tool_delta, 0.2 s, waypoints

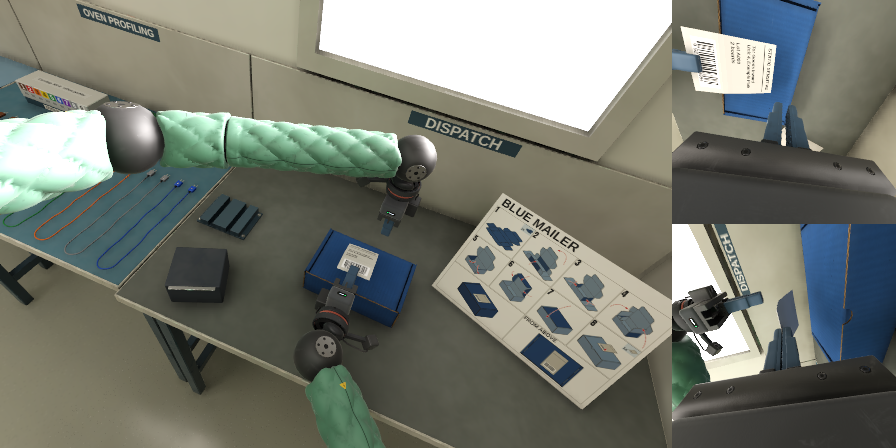R 124 654 444, 35 10 93, -3 100 -9, 0. L 202 616 550, 1 100 2, 40 -2 92, 7. Base. Camera 808, 10 74 66, 99 -13 0

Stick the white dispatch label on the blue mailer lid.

R527503521499505501500 L500500500500500500501 B500500500
